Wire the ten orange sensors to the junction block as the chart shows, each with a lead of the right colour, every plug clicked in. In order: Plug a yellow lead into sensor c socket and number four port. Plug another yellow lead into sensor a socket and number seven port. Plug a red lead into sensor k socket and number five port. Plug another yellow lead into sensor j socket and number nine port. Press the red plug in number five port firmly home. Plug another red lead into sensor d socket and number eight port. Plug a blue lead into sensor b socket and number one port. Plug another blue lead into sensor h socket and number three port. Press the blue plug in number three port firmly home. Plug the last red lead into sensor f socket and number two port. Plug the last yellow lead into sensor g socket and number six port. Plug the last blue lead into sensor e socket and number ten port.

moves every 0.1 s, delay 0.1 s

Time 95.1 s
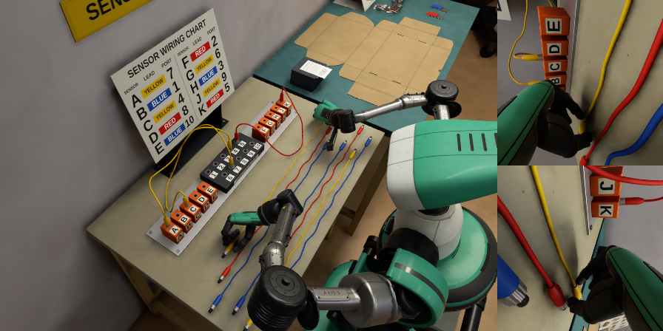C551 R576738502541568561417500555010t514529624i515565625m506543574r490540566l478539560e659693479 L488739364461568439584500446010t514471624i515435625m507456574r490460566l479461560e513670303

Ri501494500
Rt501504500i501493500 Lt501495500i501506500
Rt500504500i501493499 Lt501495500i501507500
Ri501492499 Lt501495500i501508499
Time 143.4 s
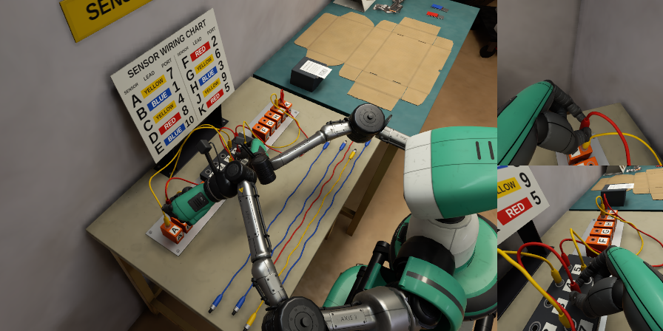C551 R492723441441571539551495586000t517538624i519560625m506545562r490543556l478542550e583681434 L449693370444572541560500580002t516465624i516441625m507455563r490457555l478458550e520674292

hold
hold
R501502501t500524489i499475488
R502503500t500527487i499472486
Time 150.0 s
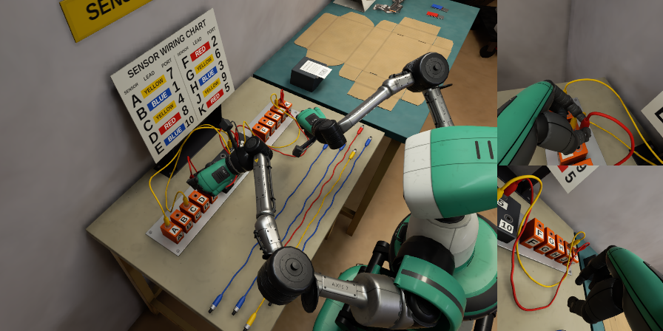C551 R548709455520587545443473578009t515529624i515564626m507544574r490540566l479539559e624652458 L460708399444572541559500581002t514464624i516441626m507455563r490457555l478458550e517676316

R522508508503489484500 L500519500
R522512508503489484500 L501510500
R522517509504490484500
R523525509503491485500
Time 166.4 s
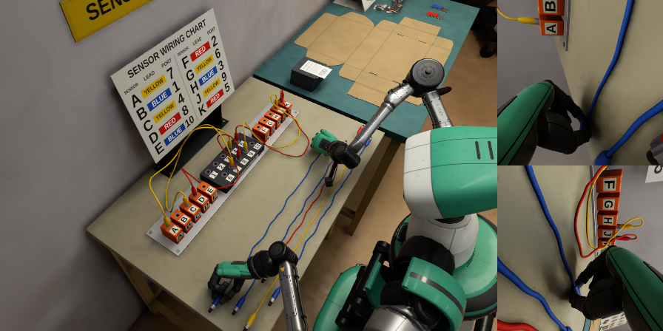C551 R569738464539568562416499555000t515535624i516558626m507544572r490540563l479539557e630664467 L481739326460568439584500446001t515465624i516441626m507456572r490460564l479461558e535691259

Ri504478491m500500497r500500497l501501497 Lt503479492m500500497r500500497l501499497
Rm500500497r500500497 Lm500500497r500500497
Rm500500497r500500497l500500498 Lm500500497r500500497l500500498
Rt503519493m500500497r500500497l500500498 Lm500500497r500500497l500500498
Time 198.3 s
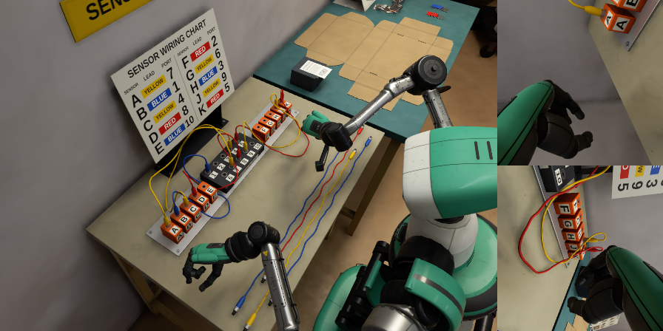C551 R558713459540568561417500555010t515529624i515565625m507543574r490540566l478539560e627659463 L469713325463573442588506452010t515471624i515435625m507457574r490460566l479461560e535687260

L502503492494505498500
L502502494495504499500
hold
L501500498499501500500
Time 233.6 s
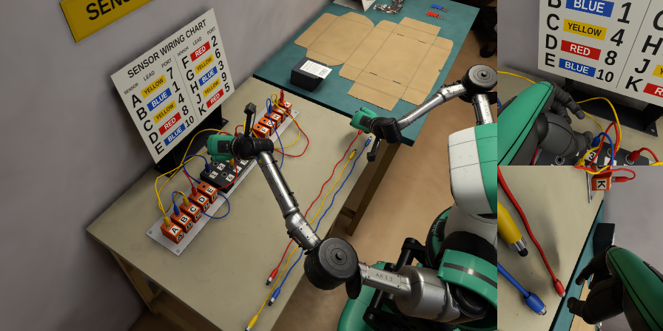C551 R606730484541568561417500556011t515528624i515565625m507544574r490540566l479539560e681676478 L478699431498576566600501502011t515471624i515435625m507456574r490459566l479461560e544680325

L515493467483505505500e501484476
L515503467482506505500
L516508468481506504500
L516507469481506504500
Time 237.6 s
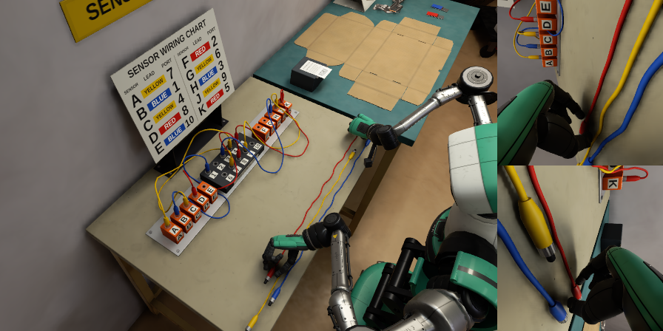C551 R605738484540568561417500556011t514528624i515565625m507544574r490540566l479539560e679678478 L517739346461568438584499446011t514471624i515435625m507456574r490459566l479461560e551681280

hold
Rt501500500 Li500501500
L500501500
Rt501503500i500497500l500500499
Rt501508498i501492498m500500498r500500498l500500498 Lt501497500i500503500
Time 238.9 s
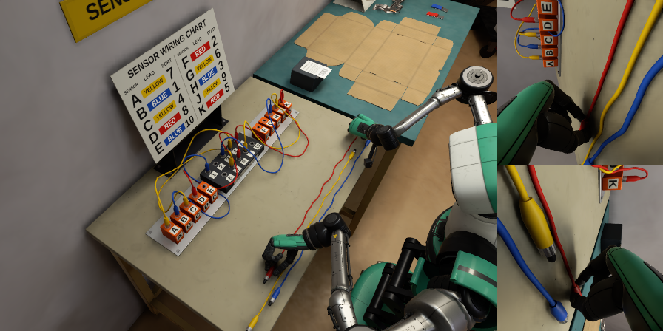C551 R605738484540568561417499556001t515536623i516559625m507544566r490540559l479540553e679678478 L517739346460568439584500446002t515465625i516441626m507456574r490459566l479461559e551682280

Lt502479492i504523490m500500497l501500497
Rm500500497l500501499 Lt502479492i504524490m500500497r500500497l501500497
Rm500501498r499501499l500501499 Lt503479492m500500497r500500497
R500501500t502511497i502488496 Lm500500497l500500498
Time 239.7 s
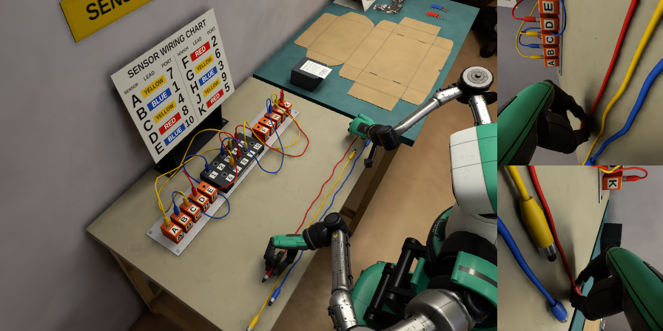C551 R606738484540568561417499556001t515536623i517559625m507545563r490543556l478542551e679678478 L517739346460568439584501446000t514464624i518442626m507456566r490459558l479460553e551682280

Rt503522491i503477490 Lt506479492m500500497r500499498
Lm500499498r499499499l500499499
Rt503520492i504480492
Rt503523491i504477490
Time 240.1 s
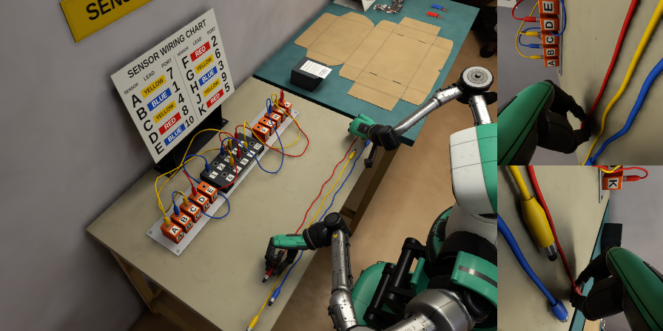C551 R606738484540568561417499556001t515536623i516558625m507545563r490543556l478542551e679678478 L517739346460568439584501446001t515464624i518442626m507455563r490458557l478459552e551682280

Lr500499499l500499499
Rt504522491
hold
R499501499 L501502500
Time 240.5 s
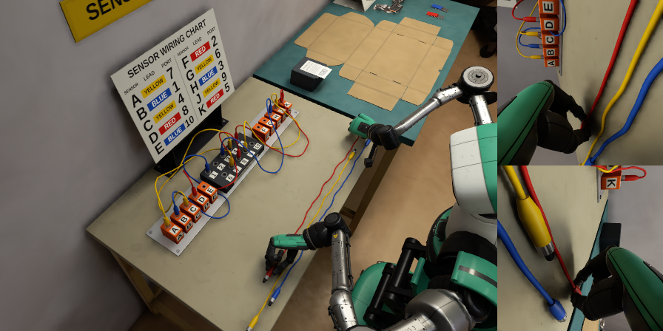C551 R606737484540568561417499556000t513536623i519558625m507545563r490543556l478542551e679678478 L517739346460568439584501446001t515464624i518442626m507455563r490457556l478458551e551682280

R499495499 L501494501
R499486498t506522491 L501482502500500499500
R498474498500500501500t506519492i500480491 L499467506502499501500t506482493i501521491
R496466496500501502500t506512496i499487495m500500499 L498458511505497501500t506488496i499514495e502483505
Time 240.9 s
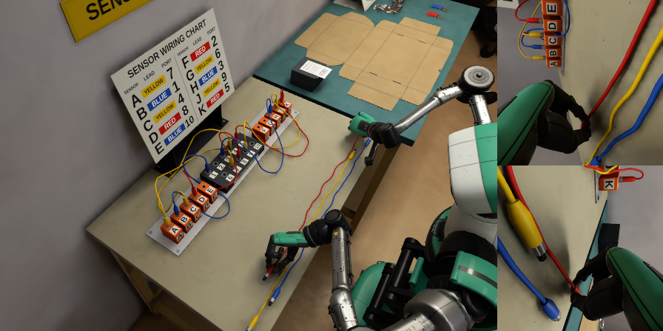C551 R605733483540568561417499556000t514536623i518558625m507545563r490543556l478542551e680677478 L517732347461569439584501446001t516464624i521442626m507455563r490457556l478458551e552680280

R488464496498503505500t506509498i500491497 L492460520510494501500t504490497i496513495e499481513
R478465497495505509500t503510497 L486466527514491502500t504490497e496483520
R472468499493506512500t500510497i501491497e487484495 L483471531516490502500t502489497i500512496
R470470499493507513500 L483472532517490502500t500489497i502511497
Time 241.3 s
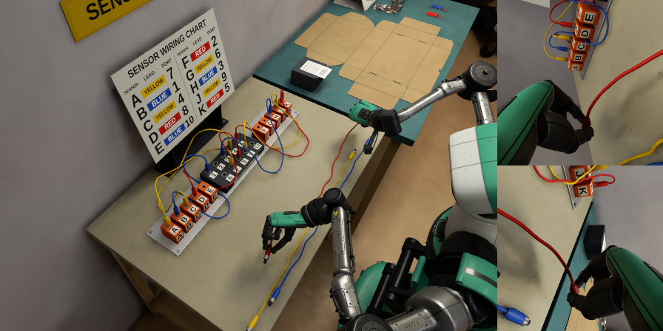C551 R597719482536576554421494561001t518535624i516559625m507545562r490543556l478542551e677672476 L512718358465578447590511457002t520465625i516442626m507455563r490457556l478458551e550673287

R470471498493507514500 L484472531517490502500
R470472497493506514500 L484473530517489502500
R470472498493506514500 L483473530517489502500t499489496i502511496
R470473499492506514500 L483474531517490502500
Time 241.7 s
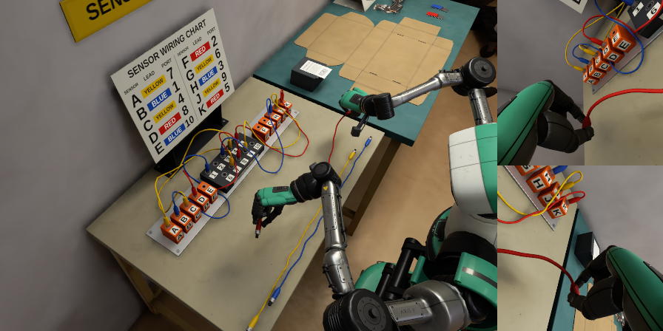C551 R585708480525587543429486569002t518535624i516559625m507545562r490543556l478542551e670667474 L506707371470588462595521475002t519465625i516442626m507455563r490457556l478458551e548670297

R470473498492507514500 L484475530517490503500
R471474498493507513500t499510497m500500501 L485476530517490503500t498488496i501512496e500491524
R471476498493507513500 L485480529517490502500t498486496i502515495
R472479498493506514500 L484483529517490502500t499484495i503517494
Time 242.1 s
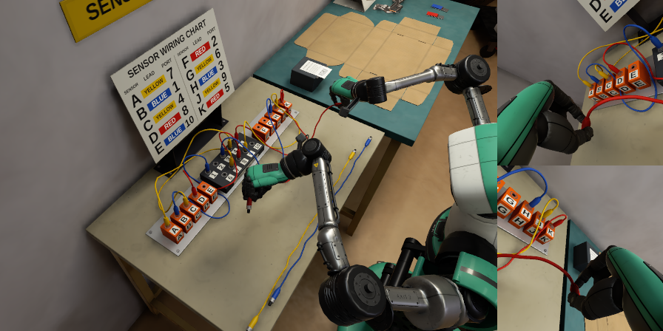C551 R574699479514593533438482576002t517535624i516559625m507545562r490543556l478542551e665664473 L500699382472593477596527493002t518465624i516442626m507455563r490457556l478458551e548667305

R472482498493506514500 L485488528517490502500t500482494i503519493
R473486498493506514500 L485492527517490503500t501479492i504521491
R473490498493507514500 L486496527517490503500t501477491i504522490
R473492498493507514500t499512496i502489496 L486499527517489503500
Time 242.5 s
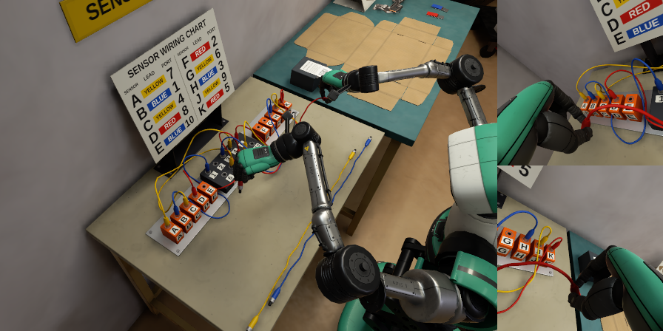C551 R562692478498597522449480583002t517535624i516559625m507545563r490543556l478542551e658663470 L493695394471596496595529513001t517465625i516443626m507455563r490457556l478458551e547667315

R473496498493507514500t499510497i502491497e487499496 L486500527517489502500e502503523
R474499498493506514500 L486500527517490502500
R475500498493506514500 L487501526517490503500
R475501498492507514500 L487502526517490503500t505478491i501522490
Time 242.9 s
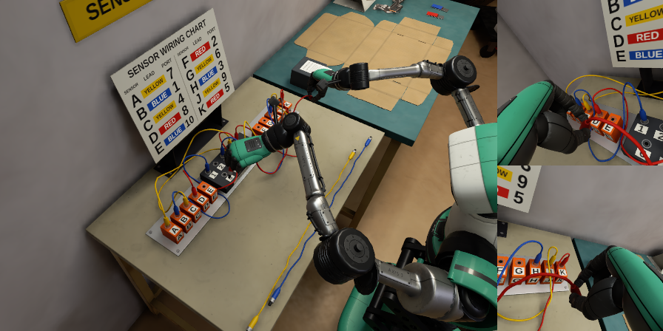C551 R549691477479597512462480591002t515535624i517559625m507545563r490543556l478542551e651663468 L487695408467593516589526537001t513465624i519443626m507455563r490457556l478458551e548669327

R474500498492507514500t502510497 L486501527517490502500
R474501498493507514500 L486500527518490502500t507478492
R475501498493506514500 L487501527517489502500
R475501498493506514500 L487501527517489503500
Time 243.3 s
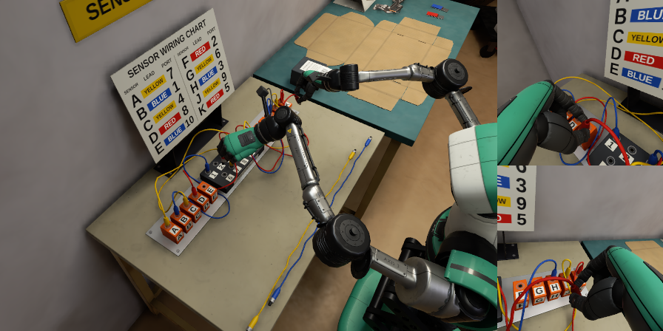C551 R537691476461592505475485596002t515535624i517559625m507545563r490543556l478542551e645666467 L480695419461587532582517555001t513465624i517443626m507455563r490457556l478458551e549673338

R475501498493507514500 L488502527517490503500t508478491i503521491
R475501497493507514500 L487504527517490503500
R475501497493506513500 L487511526516490502500
R477501498493506512500 L489522523515491502500
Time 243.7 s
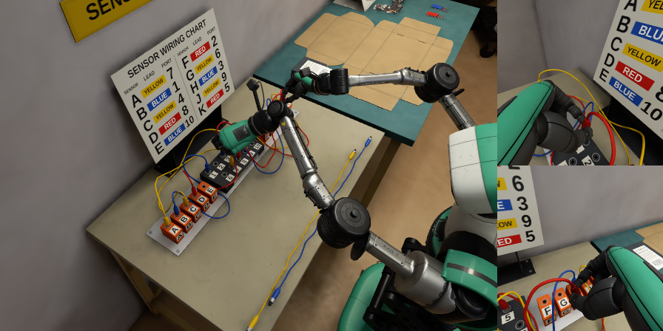C551 R526691474445584500487491599002t515535624i517559625m507545563r490543556l478542551e639668465 L475697431453576544572505569001t520465624i516443626m507455563r490457556l478458551e555678352

R480502498494505511500 L493533516510494502500t499478491
R482501498495505510500 L497539507505497501500e498516503
R485500498496504509500 L499537501t497481493i503518493
R487500498496504507500 L500532499t497483494i503516494
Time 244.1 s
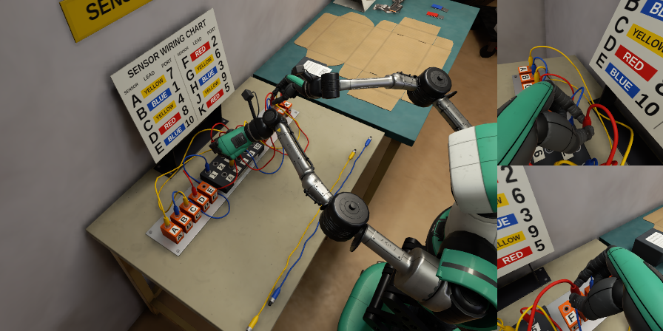C551 R518692474434575498494497600002t515535624i517559625m507545563r490543556l478542551e635671463 L473712435449571549568499573001t520465624i516443626m507455563r490457556l478458551e555685356

R490500498497503506500 L501524499t497486495i503515495
R493500499498502504500 L501518500t497490497i502511497
R496500499 L500509500
R499499499500500501500
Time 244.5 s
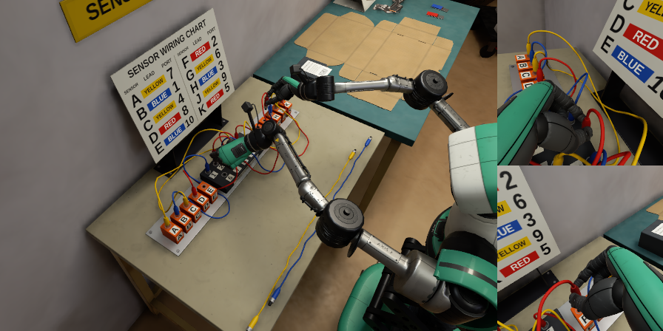C551 R515692473430571498497500600002t515535624i517559625m507545563r490543556l478542551e632672462 L473720435450571549568499573002t516465624i516442627m507455563r490457556l478458551e554688355

hold
hold
hold
hold
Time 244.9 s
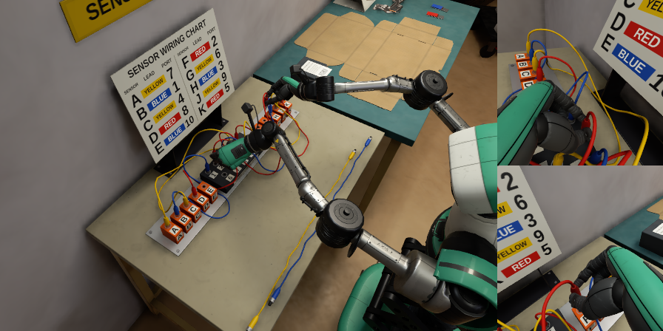C551 R515692473429571498497500600002t515535624i517559625m507545563r490543556l478542551e633672462 L473720435450571549568499573002t516465624i516442627m507455563r490457556l478458551e554688355

hold
hold
Rt503511497
L501500500498500501500
L501502500494500501500
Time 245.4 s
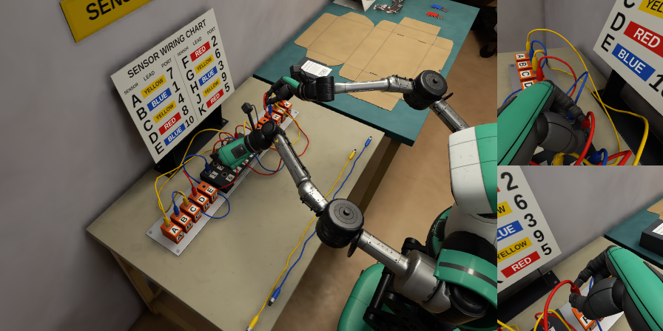C551 R515692473429571498497500600001t515535624i517559625m507545563r490543556l478542551e633672462 L473720435449572548568500573002t516465624i516442627m507455563r490457556l478458551e554688355

L501503500493500501500
L501504500494500500500
L500503500
hold
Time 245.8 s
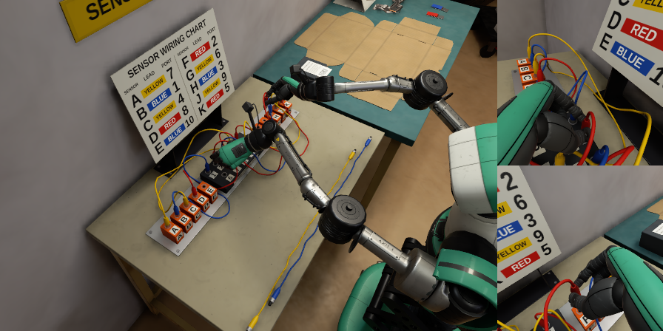C551 R515692473429571498497500600001t516535624i517559625m507545563r490543556l478542551e633672462 L473721435449575542569506572002t516465624i516442627m507455563r490457556l478458551e557689359

L500500499
hold
hold
hold
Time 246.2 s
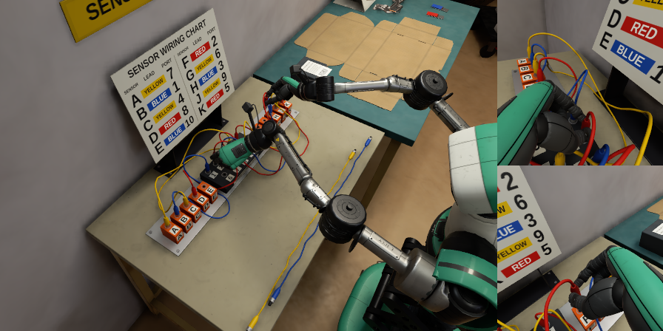C551 R515692473429571498497500600001t516535624i517559625m507545563r490543556l478542551e633672462 L473721435449575542569506573002t516465624i516442627m507455563r490457556l478458551e557689358

L501501500
hold
L500502500
L500502499
L501503500
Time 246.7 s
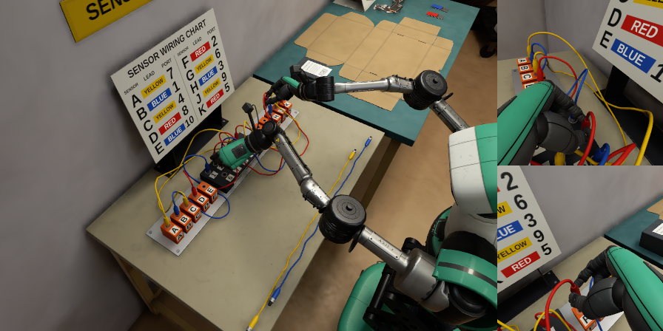C551 R515692473429571498497500600001t516535624i517559625m507545563r490543556l478542551e633672462 L473722435449575542569506573002t516465624i516442627m507455563r490457556l478458551e557690358

L500503500t500489497i502514495
L500503500
L500503500
R500500500 L499504500t500486496i502515495
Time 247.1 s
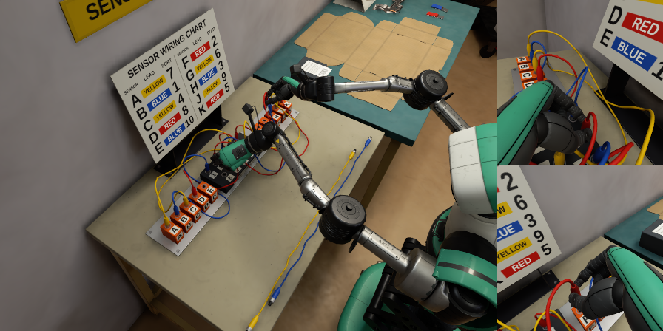C551 R515692473429571498497500600001t516535624i517559625m507545563r490543556l478542551e633672462 L473723435449575542569506573002t516466625i516443626m507455563r490457556l478458551e557690359

L499504500t501484495i503517494
L499505501t501482494i504519493
L499506501t501479493i504521491
L499506501t500477492i501523490
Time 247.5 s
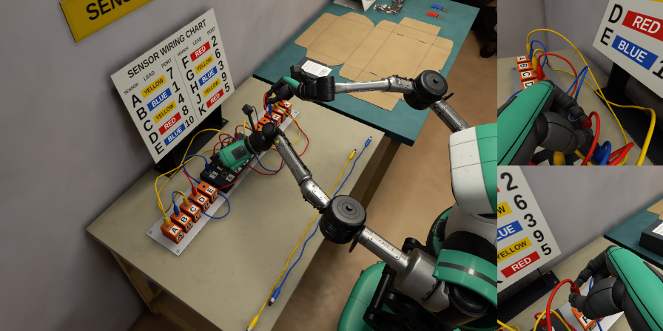C551 R515692473429571498497500600001t516535624i517559625m507545563r490543556l478542551e633672462 L473724435449575542569506573002t517466625i518443626m507455563r490457556l478458551e557691359

Lt500476491i502524489
hold
hold
L501504500t501469487i505530485
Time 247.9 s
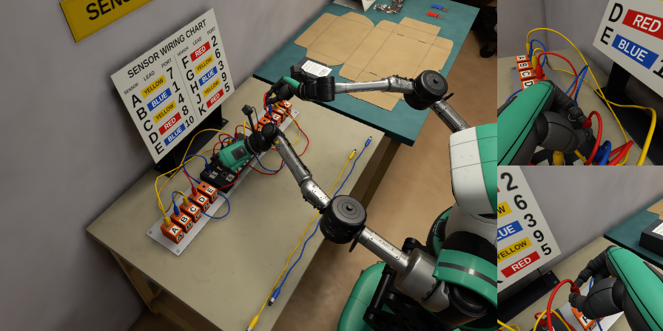C551 R515692473429571498497500600001t516535624i517559625m507545563r490543556l478542551e633672462 L473724435449575542568506573001t517466625i516444626m507455563r490457556l478458551e557691359

L501505499t501468485i506532483
L501506499t501467485
L500507499
L500508500
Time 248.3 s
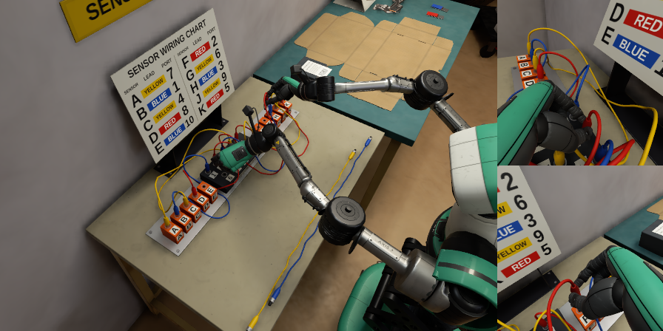C551 R515692473429571498497500600001t516535624i517559625m507545563r490543556l478542551e633672462 L473724434449574543568506573001t518465625i516444626m507455563r490457556l478458551e556691358

L500509501
L500509501
L500510501
L499511501499500499500
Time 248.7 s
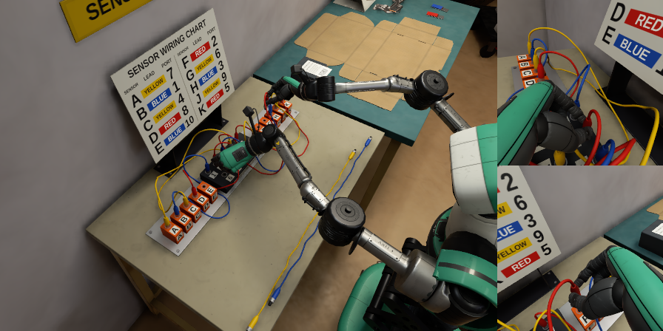C551 R515692473429571498497500600001t516535624i517559625m507545563r490543556l478542551e633672462 L473725434448574543568506573000t519465625i516444626m507455563r490457556l478458551e556691358

L499512502
L500512502
L500513502
L499514502
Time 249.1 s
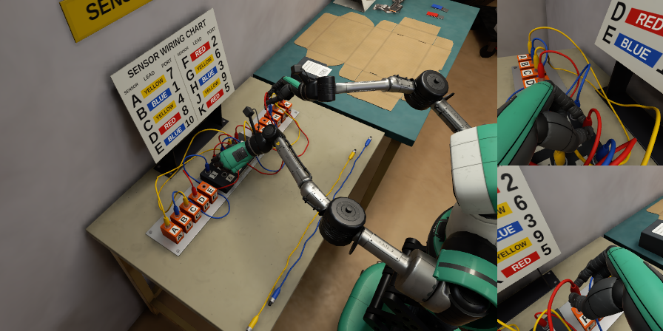C551 R515692473429571498497500600001t516535624i517559625m507545563r490543556l478542551e633672462 L473725434448574542568506573000t519465625i516444626m507455563r490457556l478458551e556691358

L499512502
L499513502
L499514502
hold
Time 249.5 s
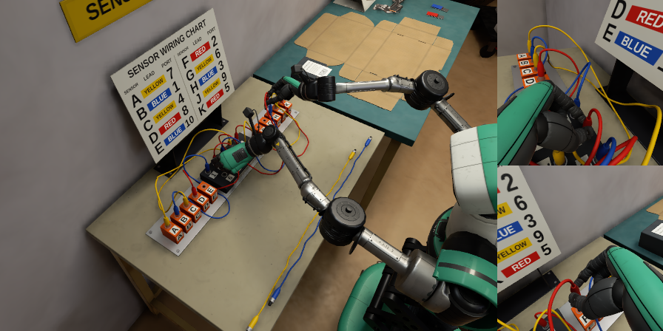C551 R515691473429571498497500600001t516535624i517559625m507545563r490543556l478542551e633672462 L473726434448574542568506573000t519465625i517444626m507455563r490457556l478458551e557692359

L499513502
L499509502
L499504502
L498500502
L498498502
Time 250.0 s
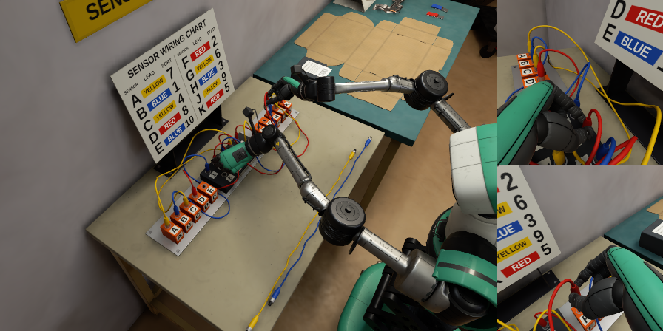C551 R515692473429571498497500600001t516535624i517559625m507545563r490543556l478542551e633672462 L473726434449575542568506573000t518465625i516444626m507455563r490457556l478458551e557692358

L499498502
hold
hold
hold
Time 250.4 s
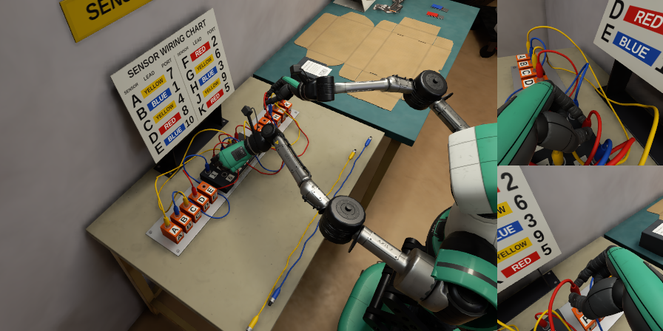C551 R515692473429571498497500600001t516535624i517559625m507545563r490543556l478542551e633672462 L473725435449575542568506573001t517465625i516444626m507455563r490457556l478458551e557692359

R494503504 L500500500t502471487i506529485m500500501r500500501l500500501
R488508508 L500501500t500484494i503515493m500499503r500501502
R486517509 Lt498500498i500498498m500503507r500502505l501502504
R489525507 Lt498506500i499492500m500503507r500502508l501503507
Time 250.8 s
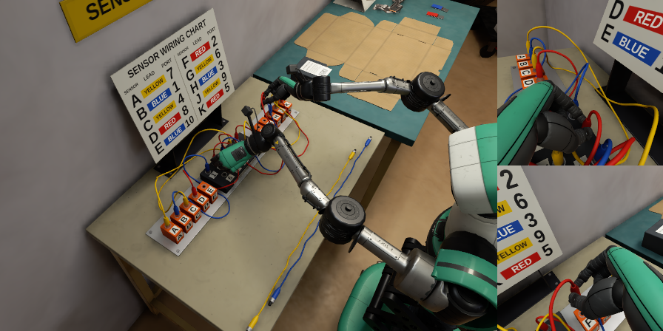C551 R511695476430571498497500600001t516535624i517559625m507545563r490543556l478542551e630674461 L473725435449575542568506573002t517466624i516442625m507455567r490459558l478459553e557692359

R494531505 Lt498506500i499492500m499501507r500501507l501502506
R498531502 L502498499t498506500i499493500
R500528500 L506492495t498504500i500498500m500500502r500500502l500500502
R501524500 L510484491m500500501e487485482
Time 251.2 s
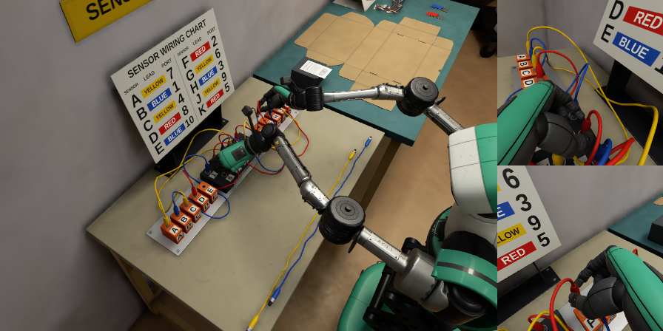C551 R509707477429571498497500600001t516535624i517559625m507545563r490543556l478542551e629679462 L474724434449575542568506573012t515472624i515435625m506457573r490460565l479461559e556691357

R501518499t500511496i501489496 L514472487
R501513499 L517462486t499500500
R501508499 L516452487
L512449488498501499500t501498500
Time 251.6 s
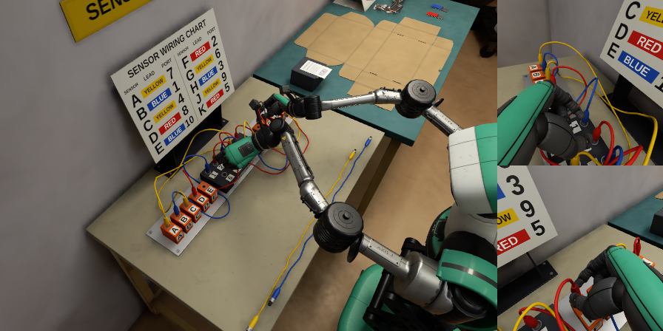C551 R509713477429571498497500600001t514535624i516559625m507545563r490543556l478542551e629681462 L479710429449575542568506573012t514473624i515435625m506457574r490460566l478461560e551682348

L510457481493504498500e497475481
L510471471489507498500
L508487463486509498500
L507499462484510498500
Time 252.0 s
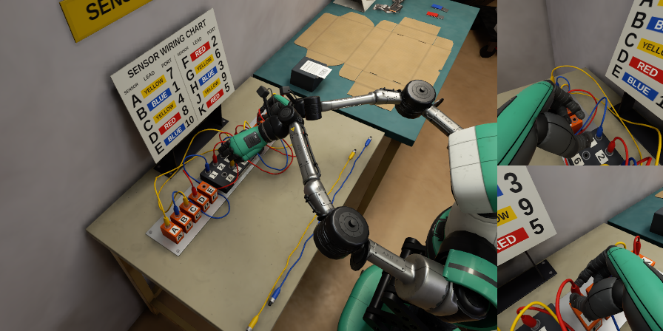C551 R509713477429571498497500600001t514535624i516559625m507545563r490543556l478542551e629681463 L484697419454581536574513566010t515471624i515435625m506457574r490460566l478461560e549674337

L506506463483511497500
L506507463483511497500
Re500500500 L506507463483511497500e496495464
R500499500 L507506463483511498500e498494466
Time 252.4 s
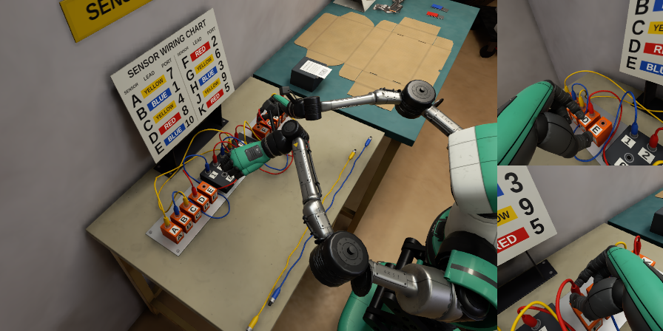C551 R509713477429571498497500600001t514535624i516559625m507545563r490543556l478542551e629681463 L486700405460589524583523551010t515471624i515435625m506457574r490460566l478461560e546673325

L507506463483511498500
L507506463483511497500
L507507463483510497500
L507506463483510497500
